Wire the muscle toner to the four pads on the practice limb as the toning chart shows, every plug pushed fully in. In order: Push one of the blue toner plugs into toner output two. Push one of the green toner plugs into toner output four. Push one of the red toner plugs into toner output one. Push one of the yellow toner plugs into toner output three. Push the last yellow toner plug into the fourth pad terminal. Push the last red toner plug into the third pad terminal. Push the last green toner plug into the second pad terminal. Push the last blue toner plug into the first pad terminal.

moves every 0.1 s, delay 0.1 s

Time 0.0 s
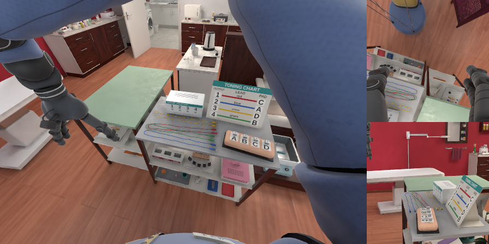C545 R418596323500600500400500497153t500408677i515590678m485590678e521480347

R500499499
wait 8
R500500498t500501500i500499500m500499500
R500506498t500509500i500491500m500491500
R500513499t500512500i500488500m500488500
R500517499t500511499i500489499m500489499
R499515499t500508499i500490499m500490499
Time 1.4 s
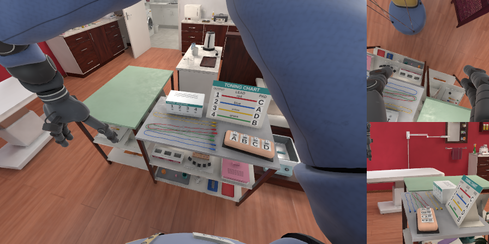C545 R419600323500600500400500497139t500418677i515580679m485580679e520483349

R499509499t500507500i500489500m500489500
Rt500506500i500488500m500488500
Rt500506500i500488500m500488500
Rt500507500i500488500m500488500
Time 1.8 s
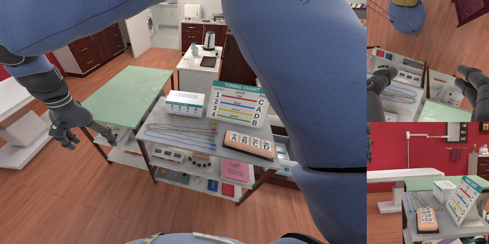C545 R418604323500600500400500497120t500426677i515568678m485568678e520485349

Rt500508500i500488500m500488500
Rt500508500i500488500m500488500
R500499498t500509500i500488498m500488498
Rt500509500i500488493m500488493
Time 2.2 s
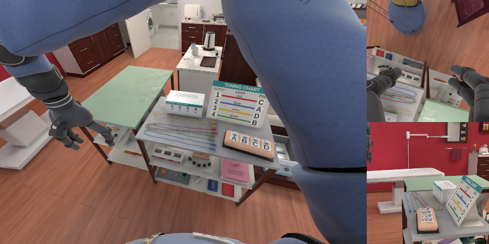C545 R418604323500600500400500497093t500436677i515552678m485552678e520485350

Rt500510500i500488488m500488488
Rt500510500i500487485m500487485
Rt500510499i500489489m500489489
Rt500512491i500490494m500490494
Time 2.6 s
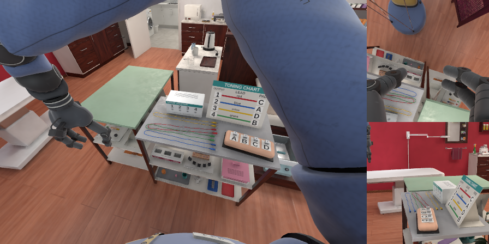C545 R418604323500600500400500497064t500448677i515535664m485535664e520485350

Rt500512486i500491498m500491498
Rt500511484i500489499m500489499
Rt500510490i500494500m500494500
Rt500508495i500495500m500495500 B500502498
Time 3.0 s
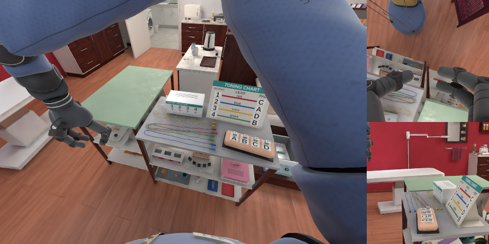C545 R418604323500600500400500497037t500464661i515523660m485523660e520485350

Rt500507499 B501509492
R499499499t500506500 B503520483
Rt500506500 B505531474
Rt500507500 B507540465
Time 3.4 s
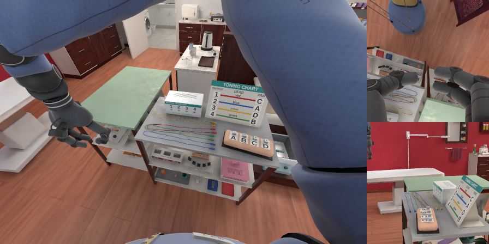C545 R418603323500600500400500497025t500472659i515520660m485520660e517485350

B509548458
Rt500503499i500497499m500497499 B511555452
Rt500502500i500499500m500499500 B511560448
Rt500503499i500497499m500497499 B512562446
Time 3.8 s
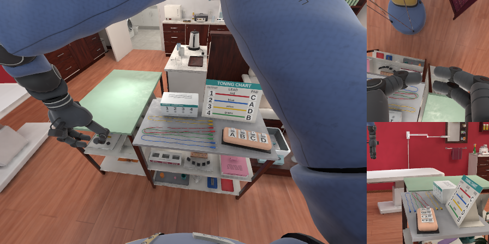C545 R418604323500600500400500497018t500478658i515519660m485519660e519485350

Rt500501500i500501500m500501500 B512562446
B511560448
B510557451
B509551456
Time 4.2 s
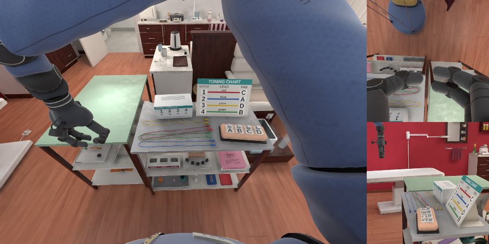C545 R419604323500600500400500497017t500480658i515519660m485519660e520485350

B508543463
B506533472
B504522481
B502511490
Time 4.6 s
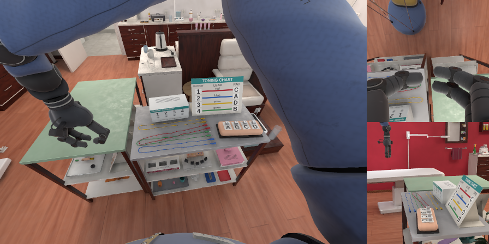C545 R419604323500600500400500497018t500480658i515519660m485519660e521485350

hold
hold
hold
hold
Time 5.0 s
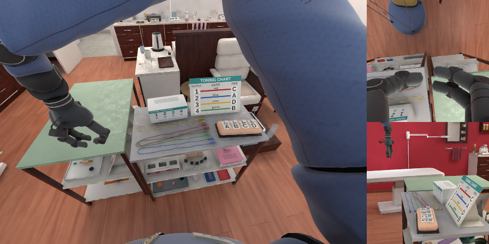C545 R418604323500600500400500497018t500479658i515519660m485519660e519485350

hold
hold
hold
hold
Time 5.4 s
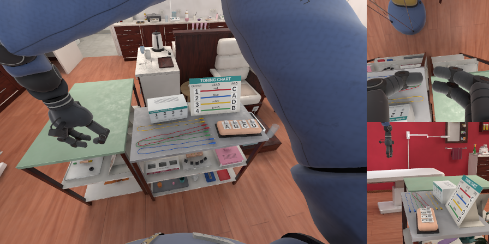C545 R418604323500600500400500497018t500479658i515519660m485519660e520485350

R513502504
R528506510500501500500
R543512517500506500500
R552517520500511500500e549512518
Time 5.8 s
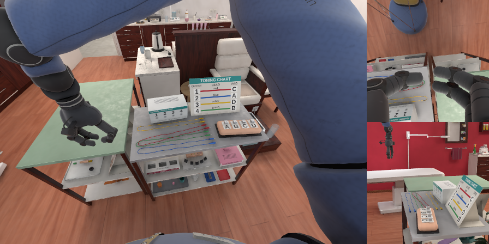C545 R429607328500600500400500501018t500479658i515519660m485519660e530487354

R556520521500515500500e553514518
R556521521500518500500e554516516
R555521521500519499500e554518514
R555521521500519499500e554519511
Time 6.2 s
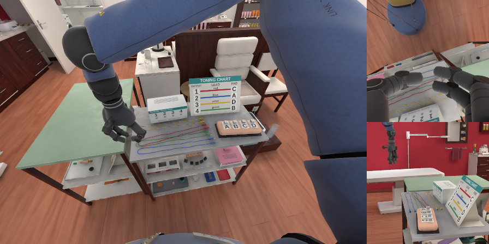C545 R453616338500600500403500526018t500479658i515519660m485519660e553493361

R554520521500519499500e555518509
R554521522500519499500e555518506
R554521522500519499500e555519503
R554521521500519499500e556520500
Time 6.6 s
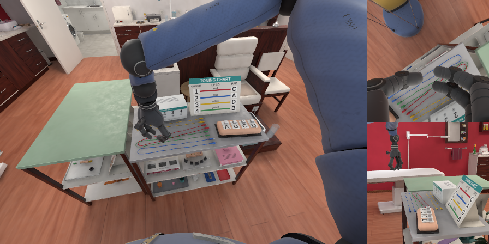C545 R476626348500600500415500552018t500479658i515519660m485519660e577501364

R555521521501519499500e557519497
R555521521501519499500e556519494
R554520521500519499500e555518491
R554521521500519499500e554519489
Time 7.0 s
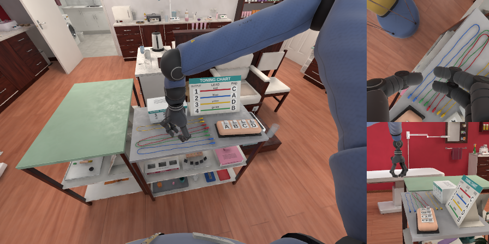C545 R500635358500600500433500574018t500479658i515519660m485519660e601509361

R554521522500519499500e554521487
R554521522501519499500e553519484
R555520521501519499500e549519482
R555520521501519499500e548519480
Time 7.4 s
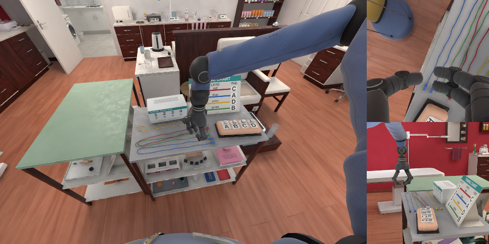C545 R524645368500600500457500590018t500479658i515519660m485519660e623517355

R554520521501518500500e546519478
R554521522501517500500e543519477
R554520522500512499500e539518478
R551521520500506499500e535517479
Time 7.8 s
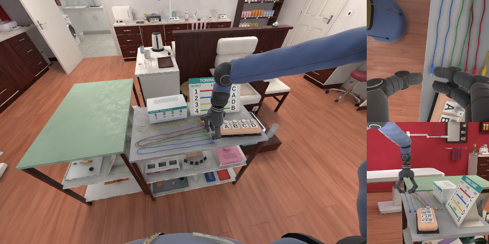C545 R545653377500600500478500598018t500479658i515519660m485519660e637523348

R537523514e523516486
R521523508501501499500
R507514503
R501505500
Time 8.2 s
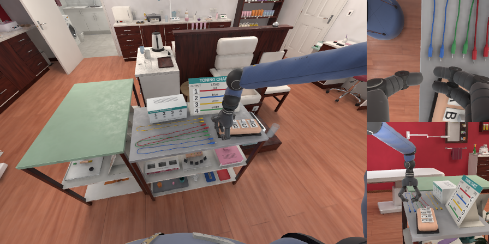C545 R559663383500600499482501598018t500479658i515519660m485519660e647530342

hold
hold
hold
hold
